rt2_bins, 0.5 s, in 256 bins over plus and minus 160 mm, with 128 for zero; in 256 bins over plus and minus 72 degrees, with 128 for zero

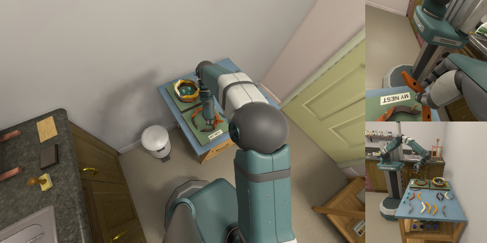R 234 429 152, 22 -18 -96, -63 -78 0, 4, tips 15 33 124, 16 59 125, 7 44 69. Base. Head 62 63. Camera -30 229 740, 21 40 -89, 88 -47 0

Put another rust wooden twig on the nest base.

0 130 127 97 128 128 127 254 128 128 128 128 128 128 128 128 128 128 128 128 128 128
